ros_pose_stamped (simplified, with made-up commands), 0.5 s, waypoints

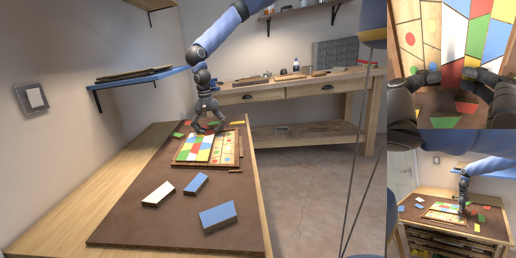R 587 -498 41, 0 0 -100, 95 -31 0, 39, tips 0 -32 159, 15 30 160, -15 30 160. Base. Camera 718 419 388, -6 -94 -32, -98 11 -16
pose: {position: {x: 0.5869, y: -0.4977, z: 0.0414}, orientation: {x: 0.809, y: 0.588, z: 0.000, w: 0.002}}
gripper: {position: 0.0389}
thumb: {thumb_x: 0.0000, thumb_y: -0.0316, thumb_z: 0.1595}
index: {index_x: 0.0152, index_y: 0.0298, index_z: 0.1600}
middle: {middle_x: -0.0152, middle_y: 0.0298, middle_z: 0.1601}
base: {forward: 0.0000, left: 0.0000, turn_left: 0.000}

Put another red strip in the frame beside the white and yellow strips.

pose: {position: {x: 0.5867, y: -0.4977, z: 0.0400}, orientation: {x: 0.809, y: 0.588, z: -0.001, w: 0.001}}
gripper: {position: 0.0473}
thumb: {thumb_x: 0.0000, thumb_y: -0.0358, thumb_z: 0.1586}
index: {index_x: 0.0152, index_y: 0.0348, index_z: 0.1603}
middle: {middle_x: -0.0152, middle_y: 0.0347, middle_z: 0.1604}
